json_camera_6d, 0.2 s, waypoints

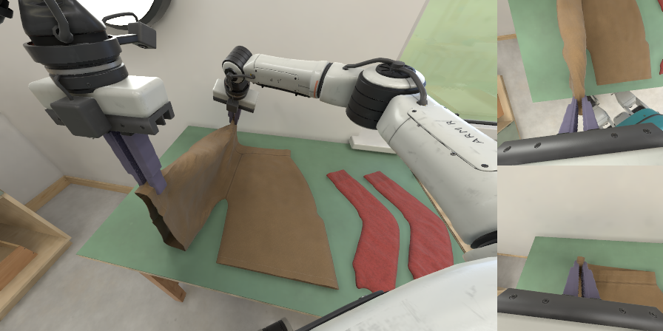R -55 -171 671, -12 25 96, 95 30 4, 7. L -161 31 302, 0 74 68, 98 12 -14, 10. Base. Head -20 43. Camera 476, 0 -73 -68
{"right": {"position": [-0.055, -0.171, 0.671], "rotation": [0.278, -0.919, 0.279, 0.953, 0.300, 0.041], "gripper": 0.007}, "left": {"position": [-0.161, 0.031, 0.302], "rotation": [0.183, -0.666, 0.723, 0.983, 0.121, -0.138], "gripper": 0.010}, "base": [0.000, 0.000, 0.000], "head": [-0.349, 0.751]}

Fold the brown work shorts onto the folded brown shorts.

{"right": {"position": [-0.052, -0.174, 0.667], "rotation": [0.280, -0.918, 0.279, 0.952, 0.303, 0.044], "gripper": 0.008}, "left": {"position": [-0.156, 0.026, 0.296], "rotation": [0.184, -0.666, 0.723, 0.983, 0.121, -0.138], "gripper": 0.006}, "base": [0.000, 0.000, -0.001], "head": [-0.349, 0.751]}
